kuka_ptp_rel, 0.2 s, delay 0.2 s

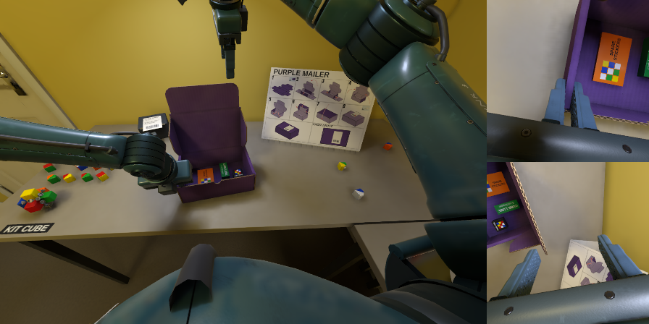R joints 112 10 -79 53 84 -101 -47, 604 -85 339, 34 -2 -94, 94 -1 34, 76. L joints 112 31 -120 122 70 -65 96, 444 102 70, 43 0 -90, -1 -100 0, 9. Torso joints 293. Base. Head -13 43. Camera 109 -18 445, 71 -16 -69, -22 -98 0

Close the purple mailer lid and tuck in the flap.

R: PTP_REL {A1 -0.47, A2 -0.07, A3 -1.80, A4 -0.35, A5 0.93, A6 2.12, A7 -0.84}
L: PTP_REL {A1 0.04, A2 -0.02, A3 0.02, A4 0.09, A5 -0.02, A6 -0.06, A7 0.10}
L: GRIP(0.0)
